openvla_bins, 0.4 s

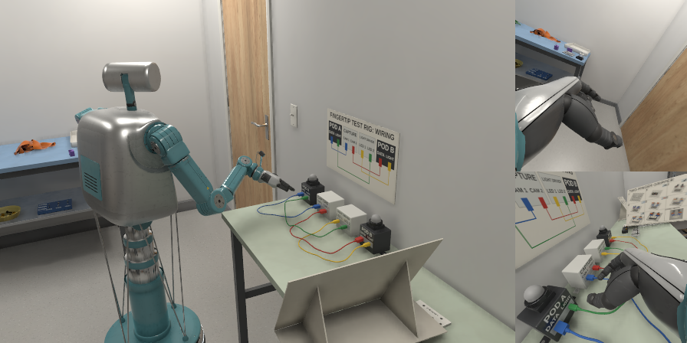R 140 69 1909, 79 38 48, 38 31 -87, 21, tips 15 22 125, 15 71 126, 6 43 74. L -597 -57 2343, 69 16 71, 67 23 -70, 57, tips 15 2 124, 15 -96 125, 6 -44 74. Base. Camera 849, -4 -94 -35

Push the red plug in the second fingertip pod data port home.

128 128 128 128 128 128 55 128 128 128 128 128 128 128 128 128 128 128 128 128 128 128 150 128 128 128 128 128 128 128 128 128 121 106 128
